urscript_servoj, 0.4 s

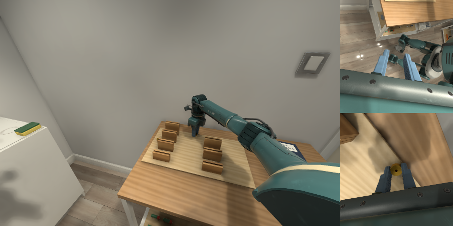R joints 62 45 -51 53 -117 93 -21, 558 -455 805, 0 0 -100, 37 -93 0, 23. L joints 132 61 -106 100 -39 87 -24, 399 208 1132, -6 -56 -83, -91 -32 27, 32. Torso joints 329. Base. Head -28 30. Camera 109 -43 1282, 76 -41 -50, -48 -88 0
servoj([1.0847, 0.7939, -0.8847, 0.9291, -2.0337, 1.6172, -0.3687]) # right
rq_move(201) # right
servoj([2.2991, 1.0647, -1.8582, 1.7416, -0.6793, 1.5102, -0.4137]) # left
rq_move(180) # left
set_torso([0.329])
set_base([0.000, 0.000, 0.0000])
set_head([-0.4970, 0.5201])

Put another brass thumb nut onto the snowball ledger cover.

servoj([1.1307, 0.8107, -0.8820, 0.9615, -2.0251, 1.6791, -0.3551]) # right
rq_move(254) # right
set_base([0.000, 0.000, -0.0002])
